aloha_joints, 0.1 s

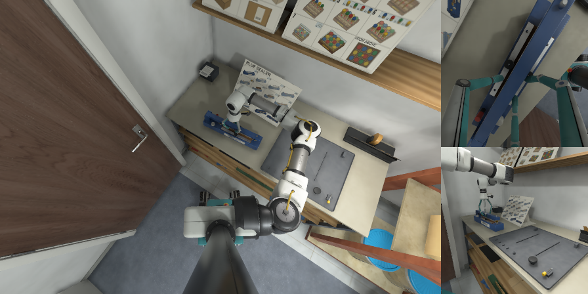R joints 80 33 -87 84 -102 87 81, 567 -102 105, 3 -4 -100, -87 50 -5, 54, tips 0 -35 200, 27 17 199, -27 17 199. Torso joints 401. Base. Camera 47 -8 1100, 36 -1 -93, -3 -100 0
[1.401, 0.581, -1.517, 1.474, -1.775, 1.515, 1.419, 0.31, 0.000, -0.035, 0.200, 0.027, 0.017, 0.199, -0.027, 0.017, 0.199, 0.401, 0.000, 0.000, 0.000]

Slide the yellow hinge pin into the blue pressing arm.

[1.434, 0.587, -1.502, 1.493, -1.751, 1.553, 1.425, 0.31, 0.000, -0.034, 0.199, 0.029, 0.017, 0.200, -0.029, 0.017, 0.200, 0.401, 0.000, 0.000, 0.000]
